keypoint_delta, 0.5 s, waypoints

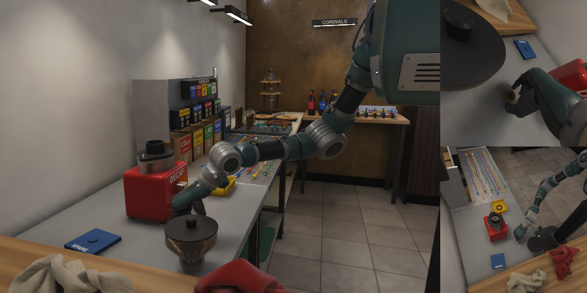R -91 425 760, 0 100 0, -99 0 -10, 22, tips 15 21 124, 15 73 125, 6 43 74, -10 40 66, -22 39 60. Base. Camera 1167, 0 25 97, 100 1 0

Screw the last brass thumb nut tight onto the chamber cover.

R500506500492500499509500501t500505500i500492500m500500500r500500500l501500499 B500500500
